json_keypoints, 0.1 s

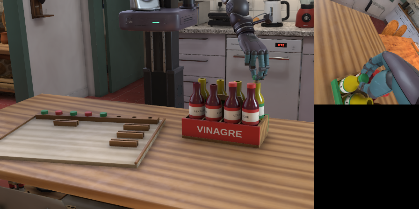R 431 572 210, 2 1 -100, 74 68 2, 18, tips 14 29 124, 24 61 125, 6 61 125, -10 43 56, -22 41 51. Base. Camera 1805 860 535, -87 -41 -29, -42 91 -3
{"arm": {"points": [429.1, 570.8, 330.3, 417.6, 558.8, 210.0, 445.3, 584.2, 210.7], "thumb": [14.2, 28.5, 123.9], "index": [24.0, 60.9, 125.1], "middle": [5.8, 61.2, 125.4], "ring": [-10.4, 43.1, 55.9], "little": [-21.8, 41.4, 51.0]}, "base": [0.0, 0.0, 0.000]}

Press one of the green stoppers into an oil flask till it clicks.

{"arm": {"points": [429.3, 570.9, 324.1, 423.2, 564.1, 203.9, 439.8, 579.3, 204.3], "thumb": [15.4, 50.5, 116.2], "index": [22.1, 50.7, 121.5], "middle": [5.4, 49.5, 120.3], "ring": [-10.7, 42.6, 56.2], "little": [-21.0, 40.5, 51.8]}}
